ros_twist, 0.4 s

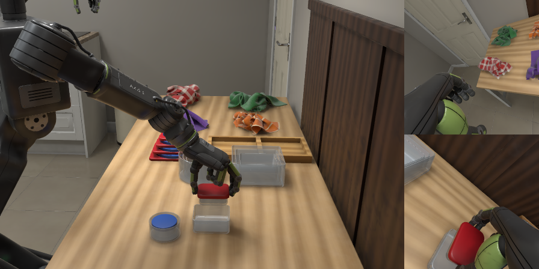R 253 -580 100, 1 -2 -100, 75 -66 2, 72, tips 15 3 124, 24 90 125, 6 90 125, -10 42 56, -22 42 51. L 396 370 446, 0 0 -100, -100 0 0, 55, tips 15 -12 124, 21 -82 126, 4 -82 125, -12 -83 122, -27 -84 109. Base. Camera -322 -1259 591, 58 73 -37, 78 -62 0

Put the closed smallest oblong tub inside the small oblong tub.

right_twist: {linear: {x: -0.006, y: -0.009, z: -0.036}, angular: {x: 0.00, y: 0.00, z: 0.00}}
right_gripper: {position: 0.057}
right_thumb: {thumb_x: 0.000, thumb_y: 0.000, thumb_z: 0.000}
right_index: {index_x: 0.000, index_y: 0.000, index_z: 0.000}
right_middle: {middle_x: 0.000, middle_y: 0.000, middle_z: 0.000}
right_ring: {ring_x: 0.000, ring_y: 0.000, ring_z: 0.000}
right_little: {little_x: 0.000, little_y: 0.000, little_z: 0.000}
left_twist: {linear: {x: 0.002, y: -0.002, z: 0.000}, angular: {x: 0.00, y: 0.00, z: 0.00}}
left_gripper: {position: 0.055}
left_thumb: {thumb_x: 0.000, thumb_y: 0.000, thumb_z: 0.000}
left_index: {index_x: 0.000, index_y: 0.000, index_z: 0.000}
left_middle: {middle_x: 0.000, middle_y: 0.000, middle_z: 0.000}
left_ring: {ring_x: 0.000, ring_y: 0.000, ring_z: 0.000}
left_little: {little_x: 0.000, little_y: 0.000, little_z: 0.000}
cmd_vel: {linear: {x: 0.000, y: 0.000}, angular: {z: 0.000}}
